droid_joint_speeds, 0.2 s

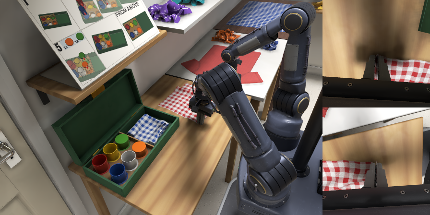R joints -57 18 -72 120 -3 50 -92, 350 -274 36, -1 0 -100, -99 17 1, 2. L joints -30 41 12 100 -32 54 -34, 400 -44 14, 7 -1 -100, 99 -11 7, 6. Torso joints 330. Base. Camera 93 744 802, 42 -65 -64, -87 -49 -8

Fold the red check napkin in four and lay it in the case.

[0.00, 0.00, 0.00, 0.00, 0.00, 0.00, 0.00, 0.99, 0.00, 0.00, 0.00, 0.00, 0.00, 0.00, 0.00, 0.99, 0.000, 0.000, 0.000, 0.00]
